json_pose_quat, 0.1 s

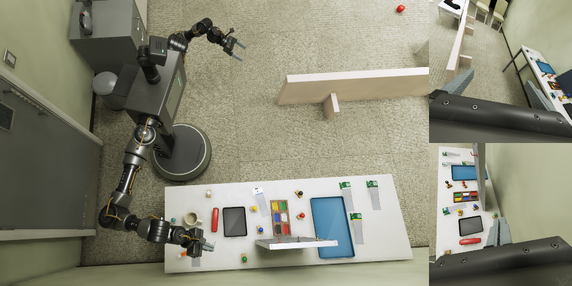R 493 -664 491, 72 -11 -69, 19 -92 35, 2. L 397 485 329, 90 -11 -41, 0 -97 26, 110. Base. Camera 510 -574 1754, -9 29 -95, 97 25 -2
{"right": {"position": [0.493, -0.664, 0.491], "rotation": [0.127, 0.904, 0.159, 0.375], "gripper": 0.002}, "left": {"position": [0.397, 0.485, 0.329], "rotation": [0.110, 0.838, 0.071, 0.530], "gripper": 0.110}, "base": [0.000, 0.000, 0.000]}

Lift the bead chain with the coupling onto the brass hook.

{"right": {"position": [0.493, -0.664, 0.499], "rotation": [0.132, 0.903, 0.162, 0.376], "gripper": 0.000}}
